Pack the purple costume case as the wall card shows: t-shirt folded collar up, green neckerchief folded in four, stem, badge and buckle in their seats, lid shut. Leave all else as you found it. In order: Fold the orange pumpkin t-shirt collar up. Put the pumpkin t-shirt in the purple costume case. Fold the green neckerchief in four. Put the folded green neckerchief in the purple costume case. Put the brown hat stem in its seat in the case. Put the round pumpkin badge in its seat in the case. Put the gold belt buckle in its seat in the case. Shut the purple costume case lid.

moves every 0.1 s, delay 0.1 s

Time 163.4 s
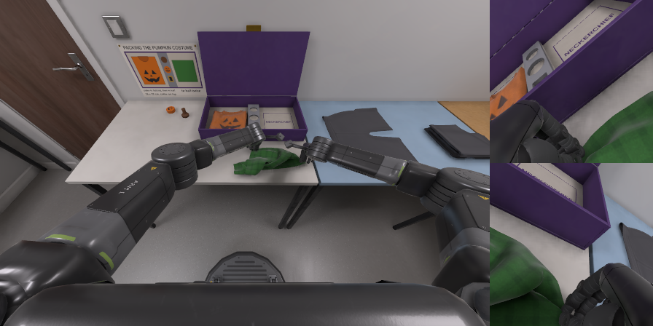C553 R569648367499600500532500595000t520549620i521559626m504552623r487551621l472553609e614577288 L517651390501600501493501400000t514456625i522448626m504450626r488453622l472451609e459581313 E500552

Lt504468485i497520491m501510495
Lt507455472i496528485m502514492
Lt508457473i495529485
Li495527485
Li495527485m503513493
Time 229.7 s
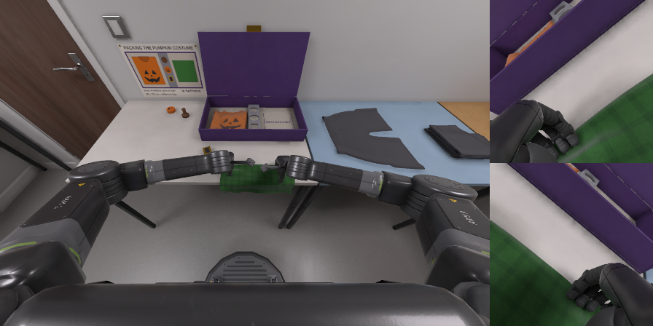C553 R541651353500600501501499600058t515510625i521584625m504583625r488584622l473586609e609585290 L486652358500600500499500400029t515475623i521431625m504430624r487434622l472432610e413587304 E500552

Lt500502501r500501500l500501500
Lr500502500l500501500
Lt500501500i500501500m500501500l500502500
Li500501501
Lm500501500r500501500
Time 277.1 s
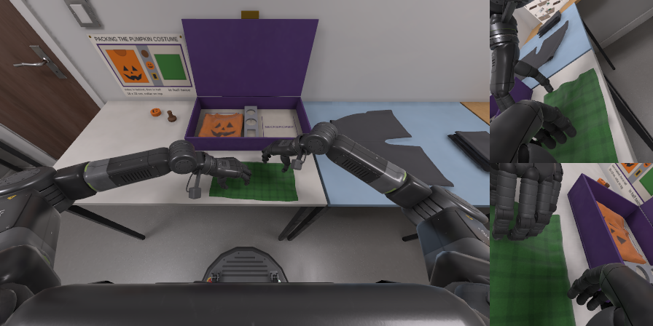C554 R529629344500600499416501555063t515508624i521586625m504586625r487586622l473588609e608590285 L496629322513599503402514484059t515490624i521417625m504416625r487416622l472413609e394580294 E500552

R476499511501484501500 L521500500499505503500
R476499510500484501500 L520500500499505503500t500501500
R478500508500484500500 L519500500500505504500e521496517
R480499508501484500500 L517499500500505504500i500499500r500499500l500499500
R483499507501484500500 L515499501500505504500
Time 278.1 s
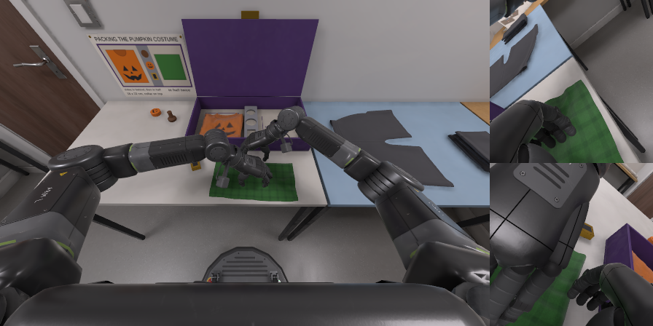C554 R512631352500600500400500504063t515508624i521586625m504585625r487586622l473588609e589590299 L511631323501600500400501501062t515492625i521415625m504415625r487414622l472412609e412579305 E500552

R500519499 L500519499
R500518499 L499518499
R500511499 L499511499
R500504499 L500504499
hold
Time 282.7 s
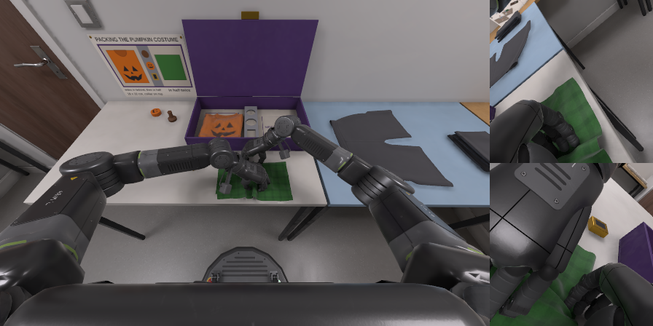C554 R512639352500600500400500502032t515525624i521572625m504572625r487572622l472574609e588593298 L511639323501600500400501502032t515476624i521430625m504427625r487428622l472426609e413583305 E500552

Rt500490500 Lt500509501i500494501
Rt500501500i501500500m499500500r500496500l500496500 L499504499t500501500i500499500r500504500l501503500
R501503499t501516498i500493499m500496499r500495500l500495500 L498504499t501488498i499506499m500503499r500505500l501505500
Rt503531492i500486497m500492498 L498503499t502475494i499513497m500507498
Rt505541483i499479494m501489497 Lt504465488i499518495m500510497l500502500
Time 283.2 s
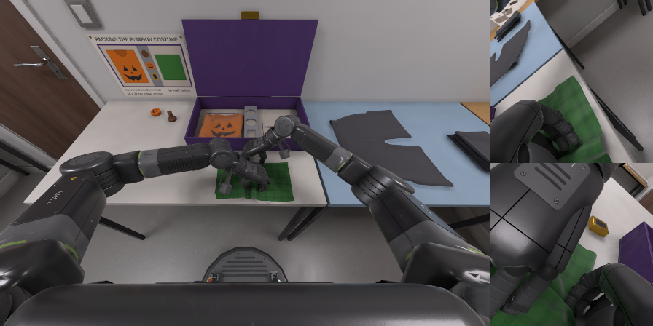C554 R512639352500600500400500502018t516535622i521566624m504569624r487568622l472570609e588593298 L511639323501600500400501502021t515468622i521433624m504430624r487432622l473430609e413583304 E500552

R501503499t504531485i499482494m500490497r500497500l501498500 L499503499t504469486i500518494m500510497r500502500l500502500
Rt501513494i499489497m500494499r500496500l500496500 Lt502485493i500511497m500507499r500504500l500504500
Rt501504500i500492499m500498501r500496500l500496500 Lt501494499i500508499m500503501r500505500l500505500
R500503499t500498502i500494499m500499501r500496500l500496500 L499503499t500500502i500505500m500501501r500504500l500504500
Rt499495503i500496500m500500501r500496500l500496500 L499504499t500503502i500504500r500504500l500504500
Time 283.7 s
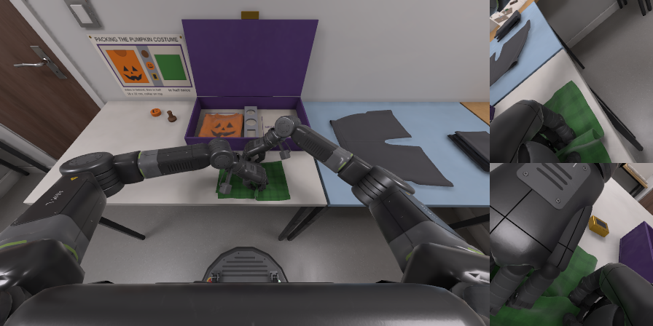C554 R512639352500600500400500502000t517547618i521562624m504562623r487563622l472565609e588593298 L511639323501600500400501502001t516454619i521439624m504438624r487437622l473436609e413583304 E500552

Rt499494503i500498500 Lt500505502i500503500r500504500l500504500
Rt500495503 Lt500505502i500502500m500500501r500502500l500502500
Rt500492503i500502501m500502501r500502500l500502500 L498503499t499508503i500498501m500499501r500498500l500498500
Rt499490503i500502502l500503500 Lt499509503i500496501r500496500l500496500
Rt499490503i501503502m500502502r500503500l500503500 L498504499t499509503i500496502l500496500
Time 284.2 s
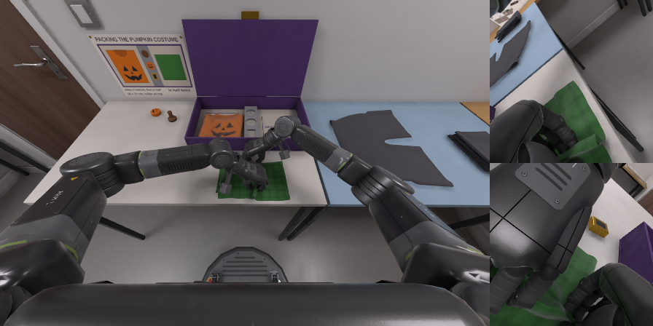C554 R512639352499600500400499502008t516538622i520560624m504562624r487562622l472564609e588593298 L511639323501600500400501502009t515463623i521440624m504438624r487438622l473437609e413583304 E500552

Rt499494502i501501501m500499501r500500499l501500500 Lt500504501i500496501m500498501r500502500l500502500
Rt500504499i501500500m500499500r500496499l501496500 Lt501495499i500501500m500501500r500504500l500504500
R501504499t501512496i500496498m500497499r500495500l500495500 L499504499t502486495i500505498m500503499
Rt501514495i499495498 Lt502482493i500508497m500505498
Rt502518492i499491497m500495498 Lt503476488i499512495m500507497r500501500l500501500
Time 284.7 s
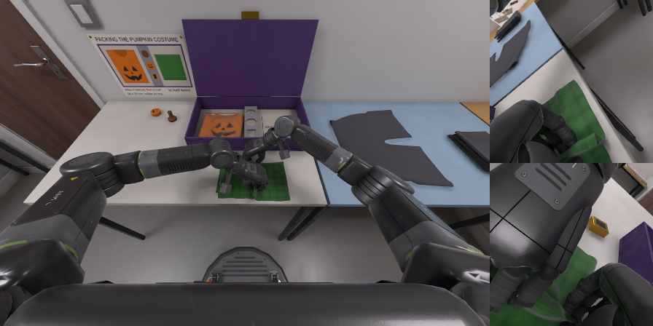C554 R512639352500600500400500502001t516543621i521558623m504560624r487558622l472560609e588593298 L511639323501600500400501502002t516458621i521441623m504440624r487441622l472439609e413583304 E500552

Rt503522489i499488496m500495498 Lt504474486i499515495m500507498
Rt505529483i499483493m500492497 Lt505470482i499518493m501508497r500501500
R501503499t505530481i499481492 Lt505469481i500520492m501509497r500501500l500501500
Rt506531481m501491496r500499500l500499500 Lt505468481i500521492r500502500l500502500
R501504499t506531481i501480492 Lt505468480m500510496
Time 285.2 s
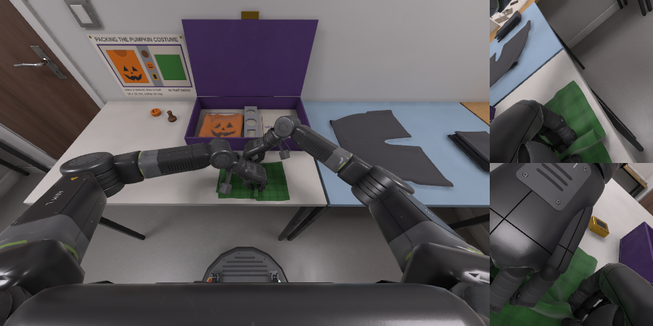C554 R512639352500600500400500502000t514545620i518559624m503559624r487558622l472560609e588593298 L511639323501600500400501501000t518456621i525442624m505441624r487442622l472441609e413583304 E500552

Ri502479491m501490496r500499500l500498500 Lt503467479r500503500l500502500
Rt506531481r500498500 Lt502466479m500511496l500502500
R501504498l500498500
R501502499t505518489i491486495m501493498r500498500 Lt502465478i492520491m500511495r500502500
Rt504509494r500498500l501498500 Ll500501500
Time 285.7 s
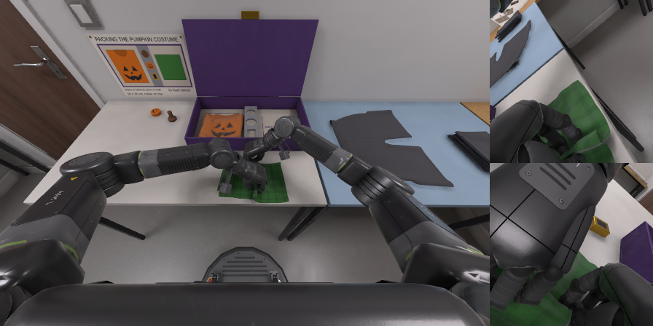C554 R512640352500600500400500502000t515566611i526550621m504553622r487555622l472557609e588593298 L511639323501600500400501501000t518456622i524442624m504443624r487445622l472443609e413583304 E500552

Rt505509494i493488495r500498500 Li495522490
Rt506510494i494484493m501492497r500498500l500498500 Lt506467479i503524490
Ri496483492
Lt502466479m501510496
Rt507510493r500499500l500499500
Ri496482491 Ll500501500
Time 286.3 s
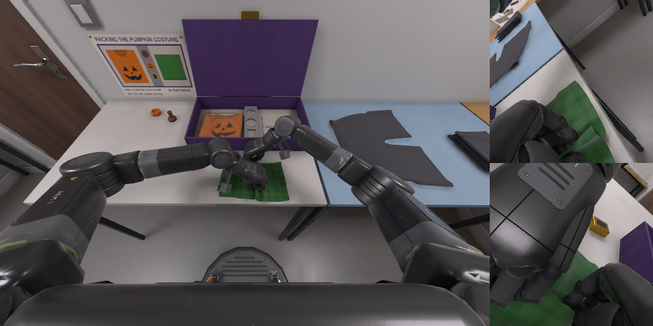C554 R512639352500600500400500502000t511567611i523553623m502555624r487552622l472554609e588593298 L511639323501600500400501502000t519455622i523441625m503444624r487446622l472444609e413583305 E500552

R501501500 L498503498t502465478i497525489r500501499
R501498500 L498500498m501511495
R501494499i495483492 L499496498
R501489500 L499491499500500502500r500501500l500501500
R500485500 L500487498
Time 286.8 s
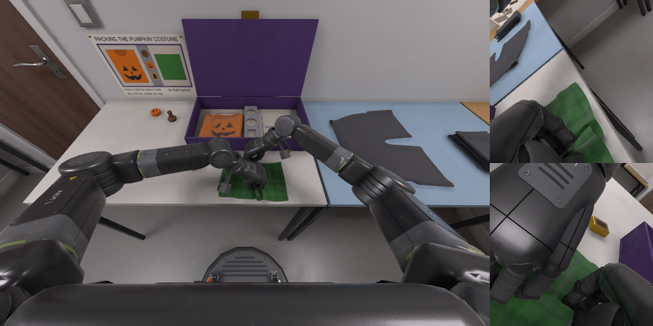C554 R512638351500600500400500502000t511567611i523554624m502555624r487552622l472554609e588592297 L511638323500600500400500502000t517455622i519440625m503445624r487447621l472445609e413582304 E500552

R500483499 L500484498i501526488r500501500
R500484499i497480491 L500485497
R501484499 L499485498
R501487499m503490495 L500487499
R500490499 L500490499
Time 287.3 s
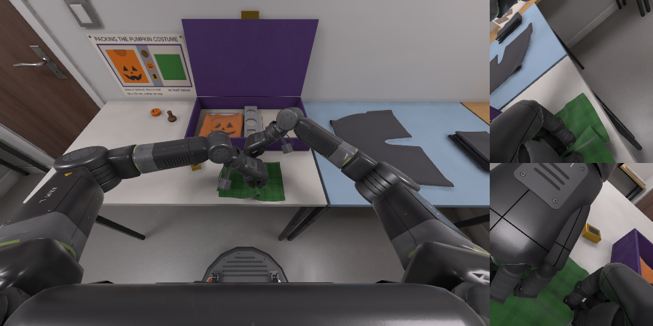C554 R513631351500600500400500502000t511567611i523554624m502554624r487552622l472554609e590590299 L511631322499600500400499502000t517455622i519440625m503445624r487447622l472446609e412579306 E500552

R500494499 L500494499
hold
hold
R500499500
L500499499500500501500
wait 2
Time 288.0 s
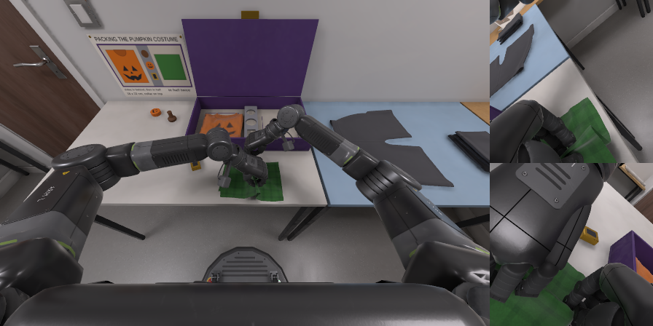C554 R513629351500600500400500502000t512566611i524554624m502554624r487552622l472554609e590589299 L511630322499600500400499502000t517455622i519440625m503445624r487447622l472446609e413578306 E500552

hold
R500497499 L499497499
R500494499 L500494499
R500491499 L500491499
R500489499 L500489499500500499500
R500487499 L500487499
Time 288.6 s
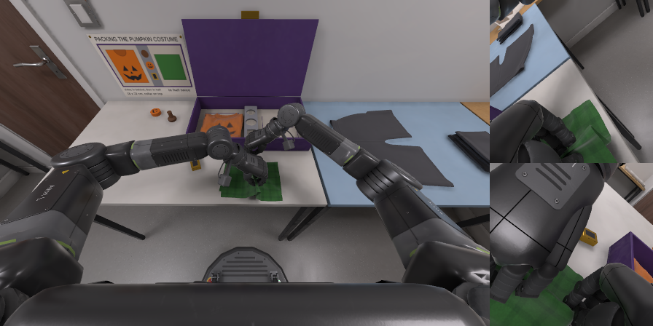C554 R513627351500600500400500502000t512566611i524554624m502554624r487552622l472554609e590588299 L511627322499600500400499502000t517455622i519440625m503445624r487447622l472446609e412577306 E500552

R500486499 L500486499
R499485499 L500485499
R499485499 L500485499
R499485500 L500485499
R500486499 L500485499
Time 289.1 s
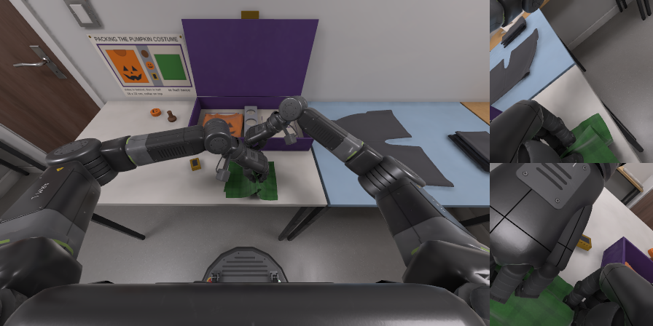C554 R513621351500600500400500502000t512566611i524554624m502554624r487552622l472554609e590586301 L511621322499600500400499502000t517455622i519440625m503445624r487447622l472446609e412574307 E500552

R500487499 L500486499
R500488499 L500487499500500499500
R500489499 L500490499
R500491499 L500492500
hold
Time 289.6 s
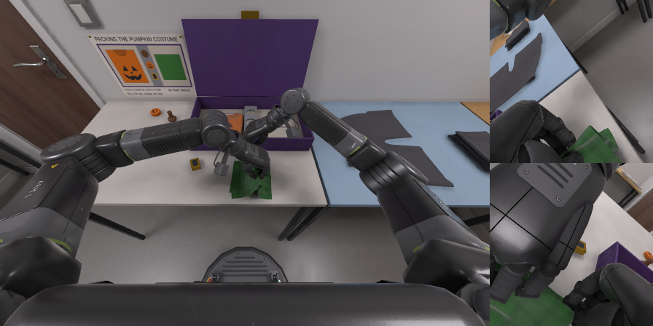C554 R513615351500600500400500502000t512566611i524554624m502554624r487552622l472554609e590584302 L511615322500600500400500502000t517455622i519440625m503445624r487448622l472446609e412572308 E500552

hold
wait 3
L500499498
hold
hold
L499499498
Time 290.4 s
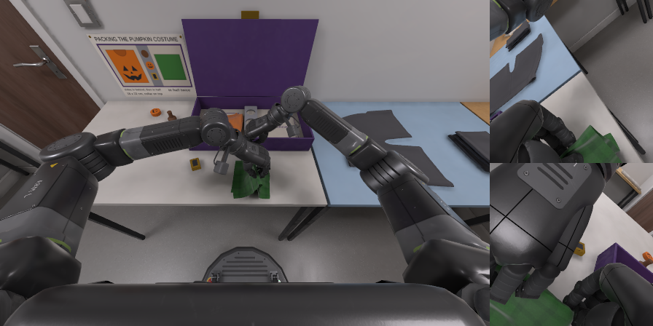C554 R513615351500600500400500502000t512566611i524554624m502554624r487552622l472554609e590584302 L511615322500600500400500502000t517455622i519440625m503445624r487448622l472446609e412572308 E500552

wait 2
L500499499
R500498499 L500498499
R500494499 L500494499500500499500
R500488499 L500488499e498493501
R500481500 L499482499500500497500e497490501
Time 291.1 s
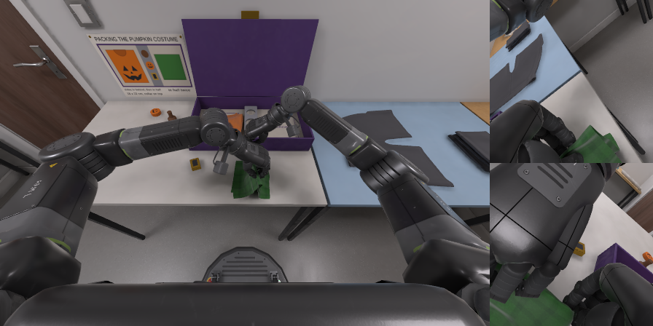C554 R513613351500600500400500502000t512566611i524554624m502554624r487552622l472554609e590583302 L511613322501600500400501502000t517455622i519440625m503445624r487448622l472446609e411571308 E500552

R499476500 L499477499500500496500
R499473499 L499474499500500495500
R499472499 L499472499500500496500
R500472499 L499472499500500496500t504465478
R500472499 L500472499500500495500
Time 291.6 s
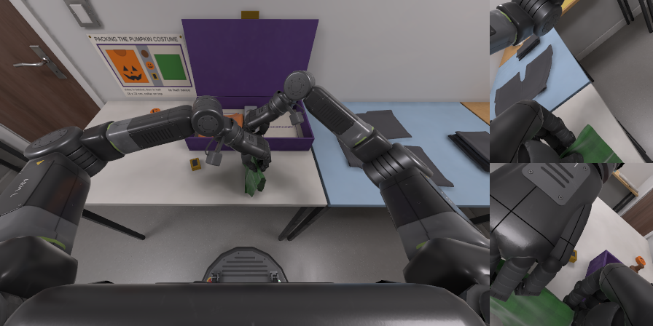C554 R512602351500600500400500502000t512566611i524554624m502554624r487552622l472554609e590577305 L511602322507600500400507502000t517455622i519440625m503445624r487448622l472446609e409566308 E500552

R500472499501499500500 L500473500500500495500
R501473499e500484506 L500473500500500495500
R503473500500500500500 L502472501500500495500
R506472502 L505472502500500494500
R510471505 L509471504500500494500
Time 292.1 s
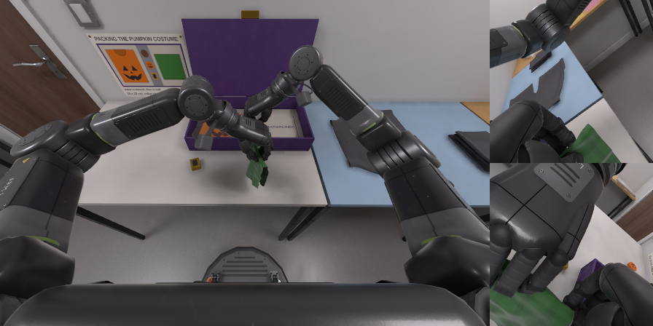C554 R513589351500600501400500501000t512566611i524554624m502554624r487552622l472554609e590570307 L512589323516599499401516502000t517454622i519440626m503445624r487448622l472446609e408563308 E500552

R513471506 L512471506500500494500
R516471507 L515472507500500494500
R518475508 L517476508500500494500e513492507
R519479509 L518480509501500494500
R519485510 L519485509501500494500
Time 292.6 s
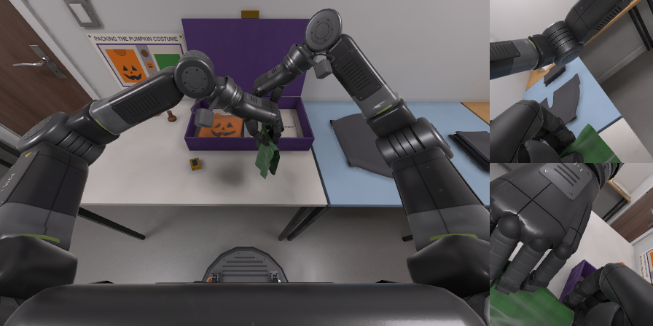C554 R520576355500600500400500501000t512566611i524554624m502554624r487552622l472554609e591563308 L519576327526597499403526502000t518454622i519440626m503445624r487448622l472446609e413560311 E500552

R519492510 L518492509500500495500i501527488
R518496510 L518497510500500496500
R518498510 L517499510
R518498511 L518499511
R519498512 L518499512500500499500
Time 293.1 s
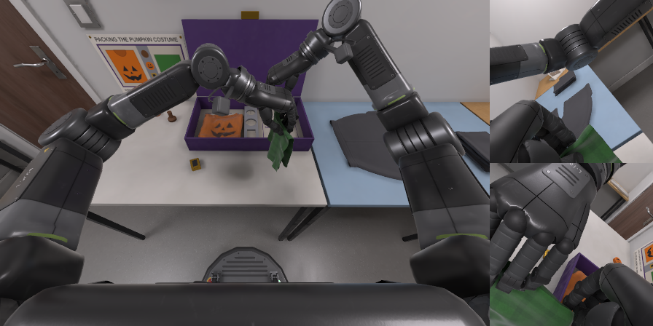C554 R530573360500600500400500501000t512566611i524554624m502554624r487552622l472554609e593561308 L528574332532595499405532502000t518454622i519440626m503445624r487448622l472446609e421561314 E500552

R519499513 L519499512500500498500
R520499514 L520499513
R520499514 L520499514
R520498515 L520499515501500499500
R521499516 L521499515501500498500
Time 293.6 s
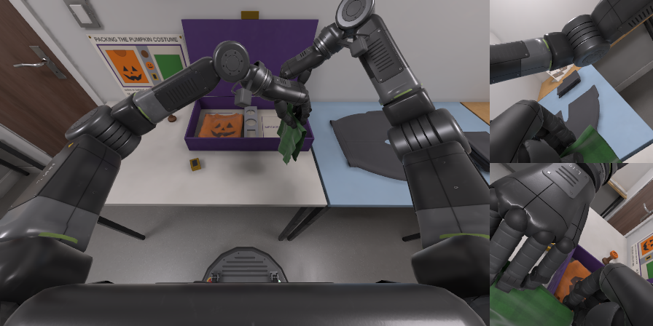C554 R540573367500600500400500501000t512566611i524554624m502554624r487552622l472554609e593558308 L538574339533594499406533502000t518454622i519440626m503445624r487448622l472446609e432561317 E500552

R522499517 L522499516
R522499517 L522499517500499498500
R522498518 L523498518e528494503
R522498518 L523498518
R522498518 L521499517501500498500
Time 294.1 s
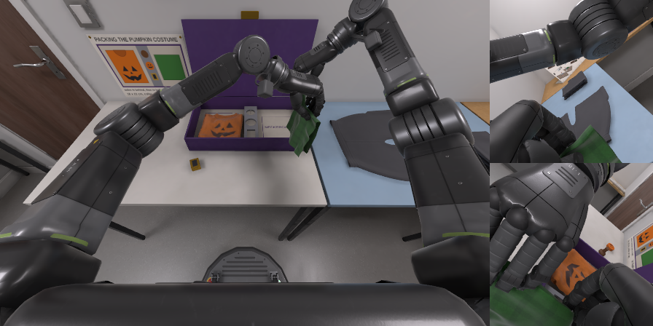C554 R551573376500600500400500501000t512566611i524554624m502554624r487552622l472554609e589552310 L550573347535594499406535502000t518454622i519440626m503445624r487448622l472446609e446559318 E500552

R520498517 L520499516
R517499514 L516499513
R512498509 L512498510e519492499
R506499504 L506498505e509493499
hold
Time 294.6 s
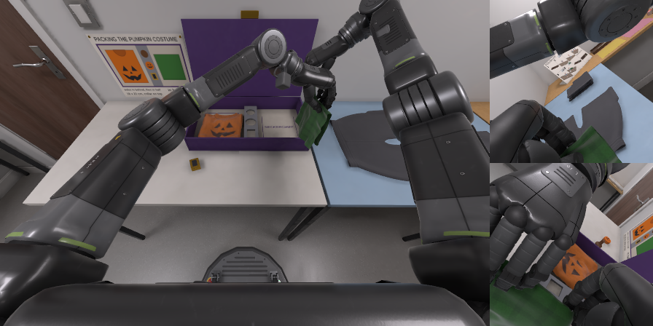C554 R560573383500600500400500501000t512566611i524554624m502554624r487552622l472554609e580543313 L558573354537593499407537502000t518454622i519440626m503445624r487448622l472446609e456557317 E500552

R499498498
hold
hold
hold
hold
